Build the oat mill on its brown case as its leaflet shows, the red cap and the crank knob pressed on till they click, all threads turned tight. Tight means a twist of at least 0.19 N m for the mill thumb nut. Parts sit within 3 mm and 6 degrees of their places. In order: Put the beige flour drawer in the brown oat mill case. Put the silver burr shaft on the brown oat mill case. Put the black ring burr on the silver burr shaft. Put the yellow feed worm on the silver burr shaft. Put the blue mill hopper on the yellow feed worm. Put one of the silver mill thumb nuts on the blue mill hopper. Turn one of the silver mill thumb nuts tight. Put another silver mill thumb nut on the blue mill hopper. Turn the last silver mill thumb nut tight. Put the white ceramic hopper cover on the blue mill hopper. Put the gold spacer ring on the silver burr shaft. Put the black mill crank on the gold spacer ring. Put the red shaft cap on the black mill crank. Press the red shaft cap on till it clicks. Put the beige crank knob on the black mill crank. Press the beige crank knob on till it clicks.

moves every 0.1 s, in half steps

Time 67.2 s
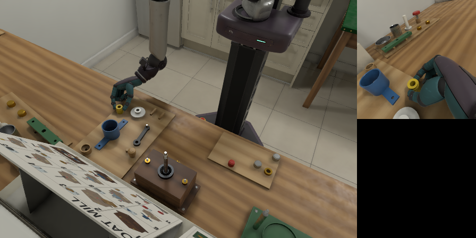C548 R448672421485562423402500519013t515527625i515566626m507544575r490540567l479539560e489556468

Rt500504499i501496499r500500499
Rt501512496i502488496m500500497r500500497l500500498
Rt501519494i503481493
Rt502521493i503480492m500500497r500500497l501500497
Ri503480493m500500497r500500497
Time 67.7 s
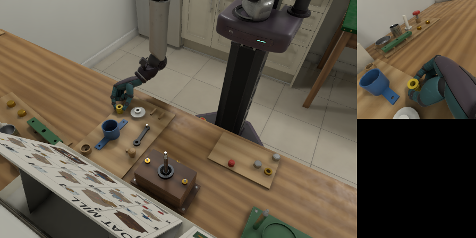C548 R448672421485562423402500519010t515529624i516563625m507544571r490540563l479539557e489556468

R502492500t502521493m500500497r500500497l501501497
R502478500m500500497r500500497
R507460495i503480493m500500497r500500497l500500498
R512442485m500500497l500500498
R526430465t503520494m500500497r500501497l500500498
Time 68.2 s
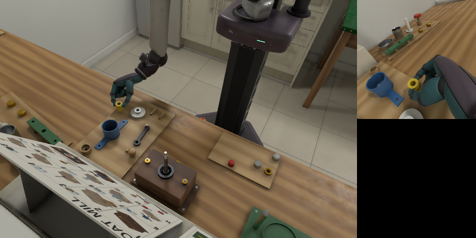C548 R448666419485562423402500519010t515529624i516564625m507544567r490540559l479540553e490552468

R541420438
R558418416m500500497l500501498
R565416405r499501499
R567418401
R567418401
